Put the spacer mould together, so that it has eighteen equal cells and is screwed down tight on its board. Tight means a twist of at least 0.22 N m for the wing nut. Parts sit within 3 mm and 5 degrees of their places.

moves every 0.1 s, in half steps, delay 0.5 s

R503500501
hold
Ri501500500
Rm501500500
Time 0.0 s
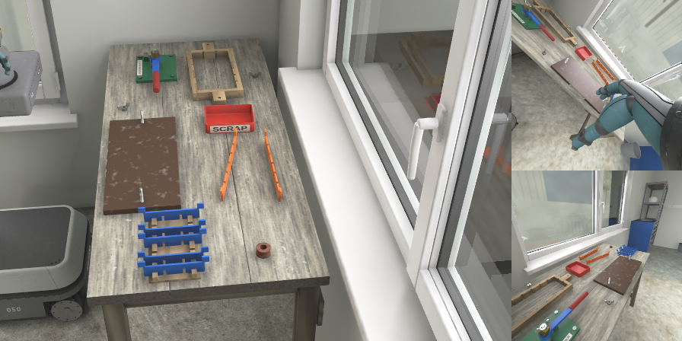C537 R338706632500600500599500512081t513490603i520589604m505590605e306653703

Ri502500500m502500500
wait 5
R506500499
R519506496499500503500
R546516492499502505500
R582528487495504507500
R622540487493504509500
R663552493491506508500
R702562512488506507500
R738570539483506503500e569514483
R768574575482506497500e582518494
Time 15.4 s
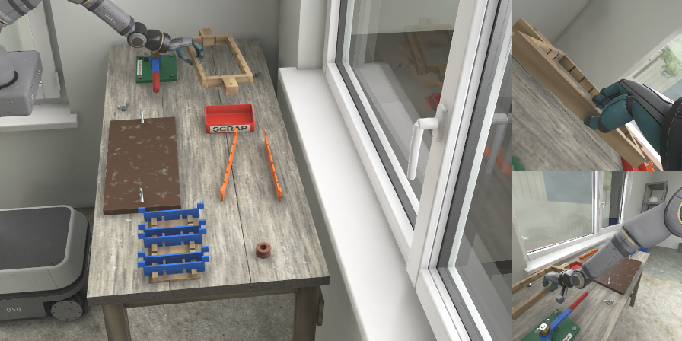C537 R456764760546588512585453523016t512524604i520552606m505552606e359682724

Rm500489494
hold
hold
R499490498
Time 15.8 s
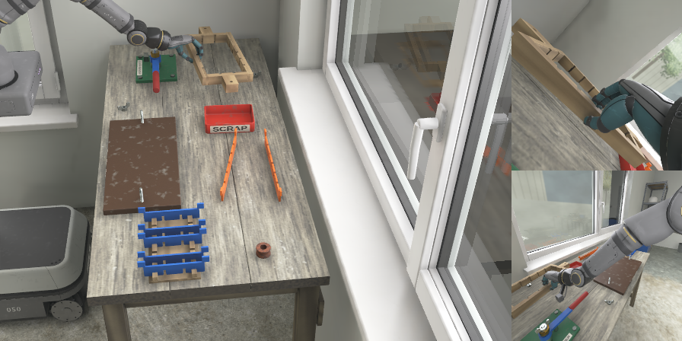C537 R457763761546588512585452523016t512524604i520552606m505552606e359682724

R501480497
R501464497
R498452497
R494442490
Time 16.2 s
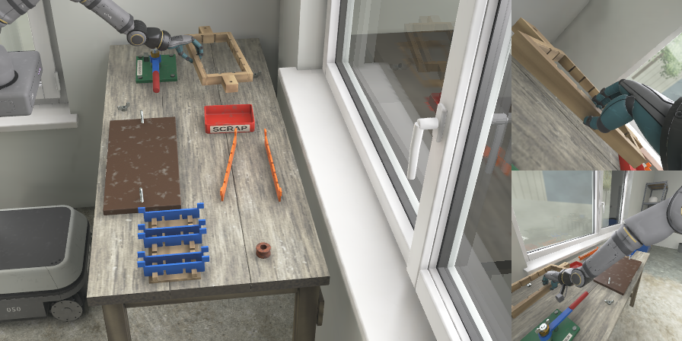C537 R457763761546588512585452523016t513523604i520552606m505552606e359682724

R490438478
R483444459501502497500
R477454441
R469468419501504497500
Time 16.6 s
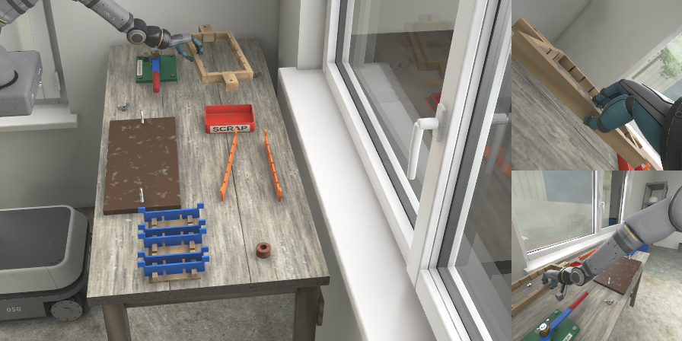C537 R457760760546588512585452523016t513523604i520552606m505552606e358680724

R462480404
R456490394501504497500
R453496388501504497500
R452498387500504496500
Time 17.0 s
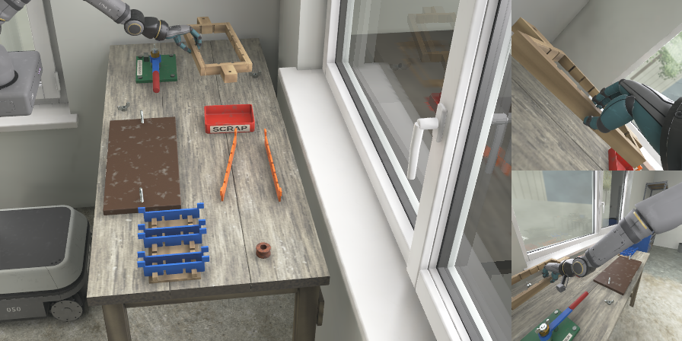C537 R455751757547588512585452522016t513523604i520552606m505552606e353674720

R452498387
R454498386501504497500
R454498386501504497500
R453498384
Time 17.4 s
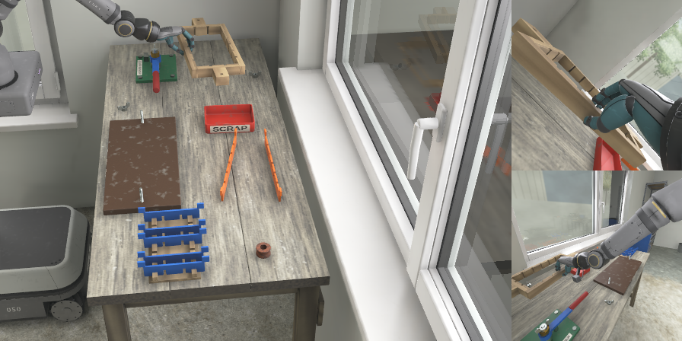C537 R449748742548587511585451520016t513523604i520552606m505552606e348668711

R452498387501504497500
R452498387501504497500
R452498387
R453498384501504497500
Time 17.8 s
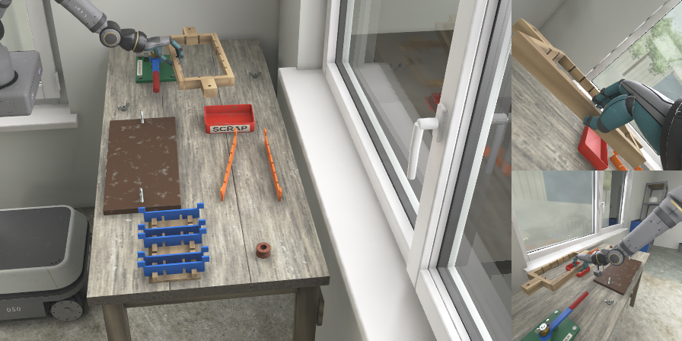C537 R442748724549587510585450519016t513523604i520552606m505552606e342665703

R454498386
R454498386500504496500
R454498386498504497500
R452498387498504497500
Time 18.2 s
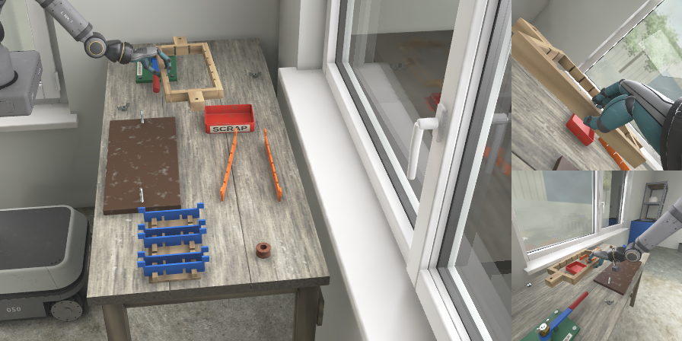C537 R435748705550586509585449517016t513523604i520552606m505552606e337663697

R453498384499504498500
R454498386501504497500e481508460
R453498384501504497500e482512457
R452498387501504497500
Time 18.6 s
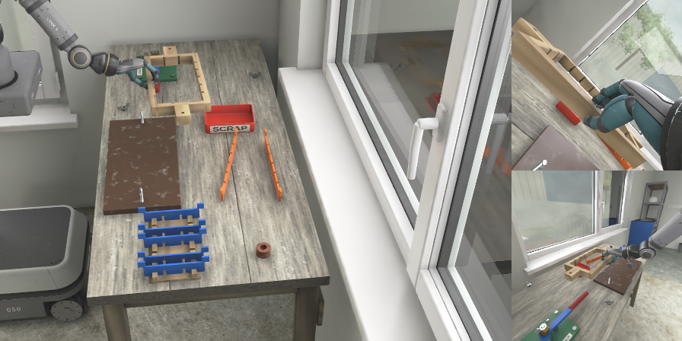C537 R427748687551586508584448515016t513523604i520552606m505552606e333663691

R453500388501504497500
R457502398501504497500
R463508408498504497500
R469516428
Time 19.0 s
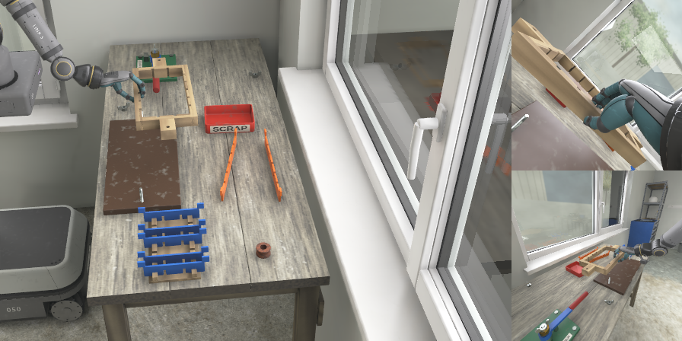C537 R420748669552585507584448514016t513523604i520552606m505552606e330664686

R478524446
R487532466501502497500
R493540481t503521493m499488494
R498542492
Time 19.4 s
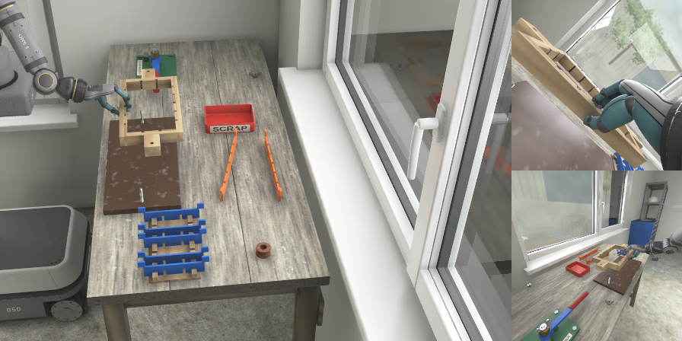C537 R413749651552585506584447512016t513523604i520552606m505552606e328666680

R499544498
R498540501
R500534500
R500524500
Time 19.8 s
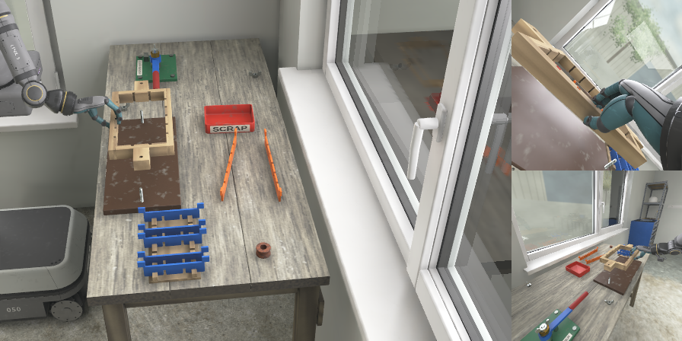C537 R410753643553585505584447512016t513523604i520552606m505552606e329670675

R501518502
hold
hold
hold
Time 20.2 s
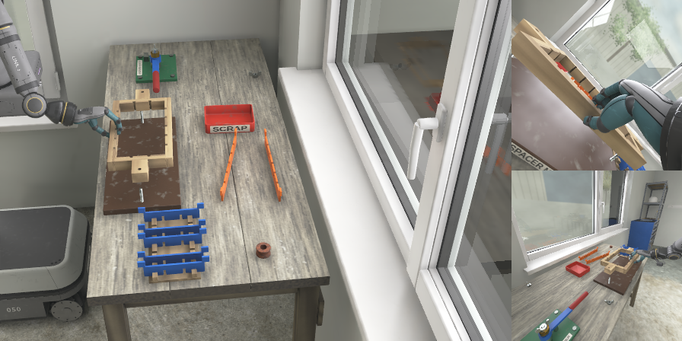C537 R409760642553585505584447511016t513523604i520552606m505552606e331674671

hold
hold
hold
hold
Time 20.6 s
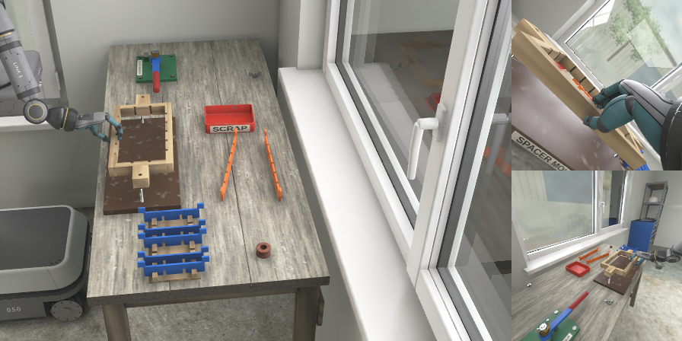C537 R410763642553585505584447511016t513523604i520552606m505552606e332676670

R499498503
hold
hold
hold
hold
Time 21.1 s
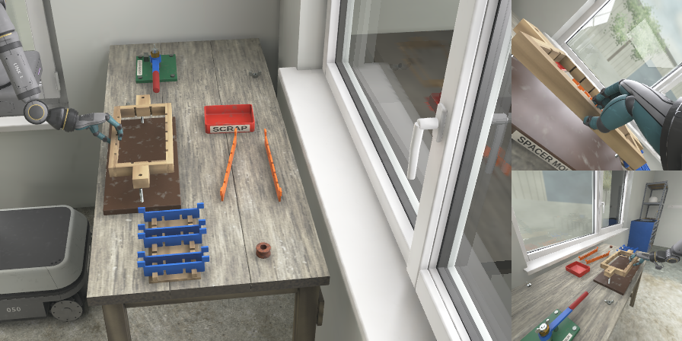C537 R410763642553585505584447511016t513523604i520552606m505552606e332676670

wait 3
R499500498499498498500
R497504495
R498508492500498500500
R498510492500498500500
R499510494
R499508498
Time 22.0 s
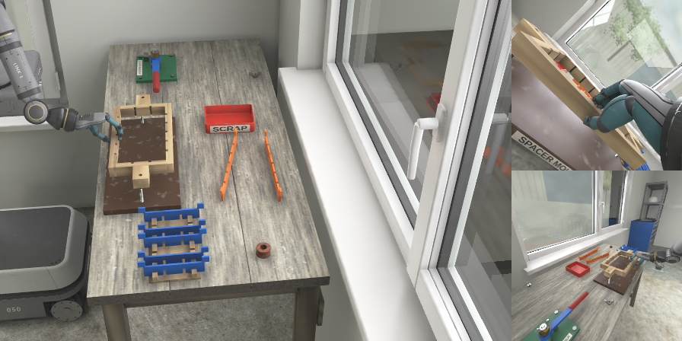C537 R410763642553585505584447511016t513523604i520552606m505552606e332676670

R497506499
R496502500
R493500500
R493498500
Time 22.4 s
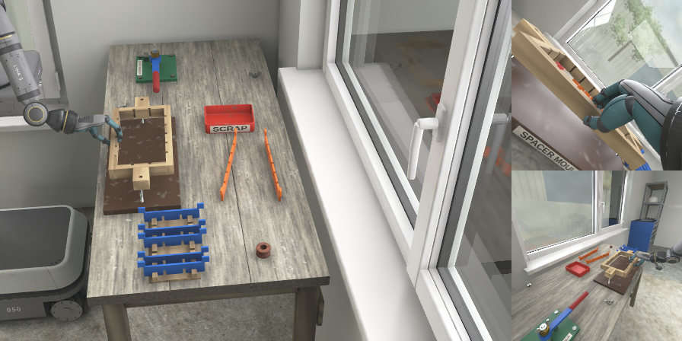C537 R409765641553585505584447512016t513523604i520552606m505552606e332677669

R496498500
R501498502
R505500501
R507500500
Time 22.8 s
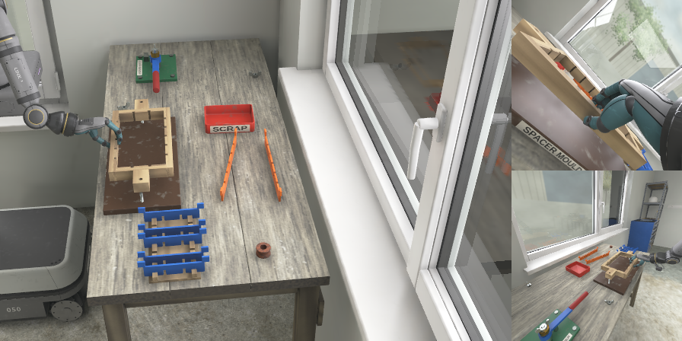C537 R409766641553585505584447513016t513523604i520552606m505552606e333678669

R504500500
R500500500
R498500501t501521493m500488493
R496502500
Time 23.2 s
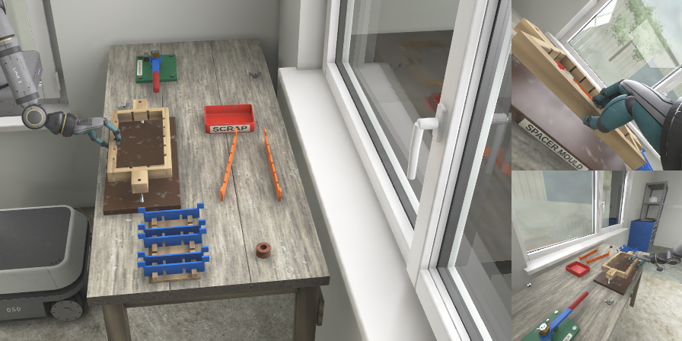C537 R408766641552585505584447512016t513523604i520552606m505552606e332678669

R498502501
hold
R503500501
R503498501
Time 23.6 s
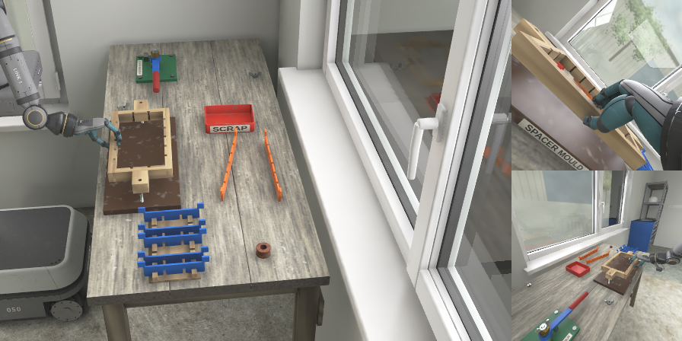C537 R408767641552585505584447513016t513523604i520552606m505552606e333678668

hold
hold
hold
hold
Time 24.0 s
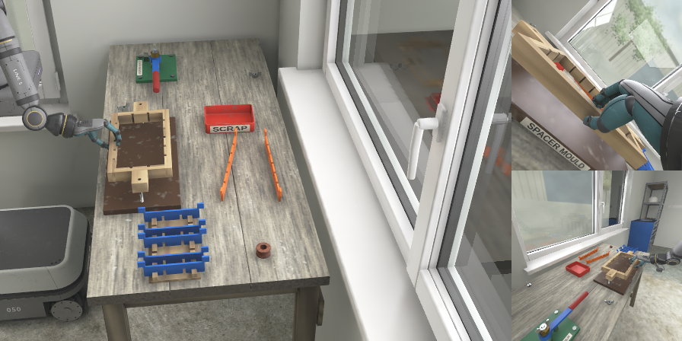C537 R408767641553585505584447512016t513523604i520552606m506552605e333678668

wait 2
R501498502
R503498501
R505498501
R505500501
R503500501
R500500500t503523492i499489496m498488493
R498500501
R496502500
R498502501i498490496m499488494
hold
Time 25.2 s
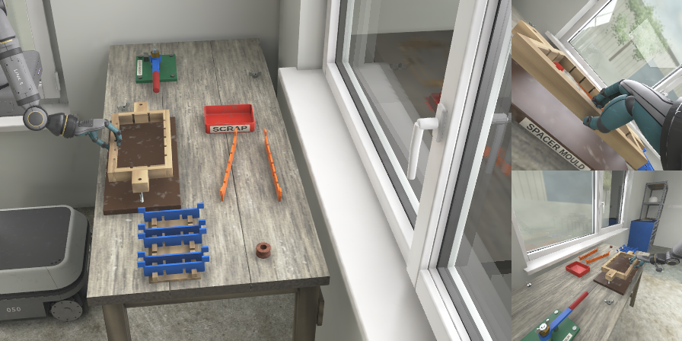C537 R409768641552585505584447512016t513523604i520551605m506551605e333679668

R503500501
hold
hold
hold
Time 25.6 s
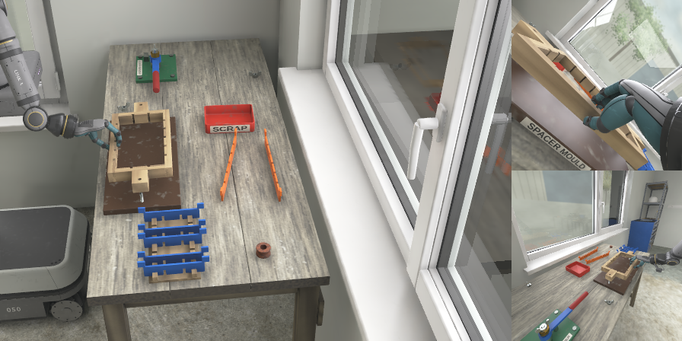C537 R408768641553585505584447512016t513523604i521551606m505551605e333679668

R500500500
R500504500500500500500
R502512499501500502500
R502518499504500502500
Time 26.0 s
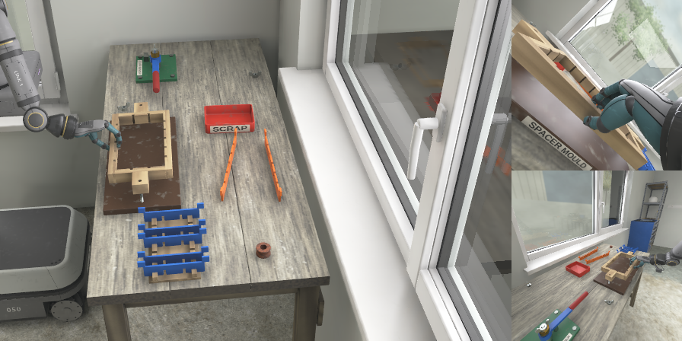C537 R408768641552585505584447512016t513523604i521551605m504551605e333679668

R502524499
R501528502
R501530502
R501526502
R500518500
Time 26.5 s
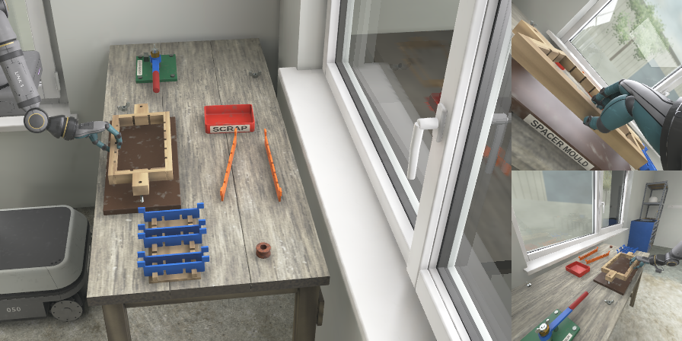C537 R408770641551586506585448512016t513523604i521551605m504551605e334680667

R502512499
hold
hold
hold
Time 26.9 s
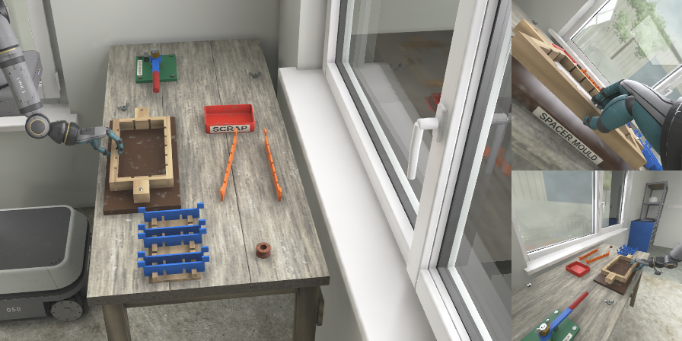C537 R408775641551586506585449512016t513523604i521551605m504551605e335683666

hold
R501500502500500500500t501517495i498491497m500491496
Rt500506499i499497499m500497499
Rt500499500i500501500m500501500
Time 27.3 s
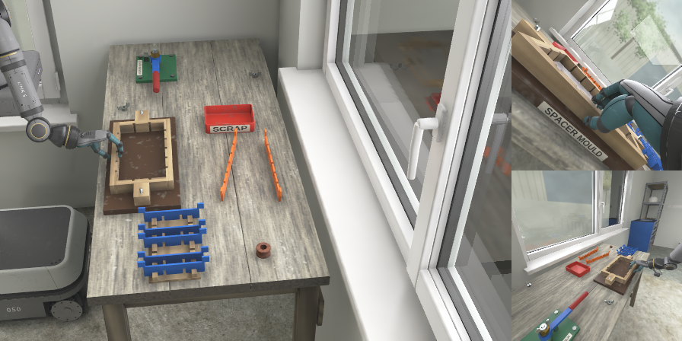C537 R409777641551586506585449512016t513523604i521551605m504551605e335685665

Rt500499500i500501500m500501500
Rt500499500i500502500m500502500
Rt500498500i500502500m500502500
Rt501495500i500507500m500507500
Rt501494500i500508500m500508500
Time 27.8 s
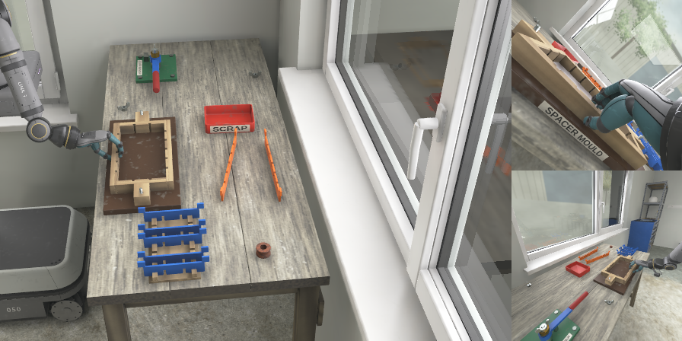C537 R409777641550586506585449512018t513521604i520552606m505552606e335685665

Rt500494500
Rt500494500
Rt500494500m501501499
Rt500494500
hold
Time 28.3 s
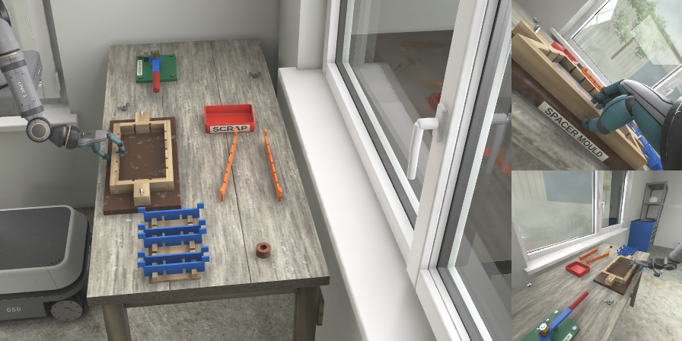C537 R409777641551586506585449512028t513518604i521559606m505559606e335685665

Rt500494501
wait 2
R500490500e491494501
R500476500t500494501
R500452500
R500434500t500502500
R500434500t500506500
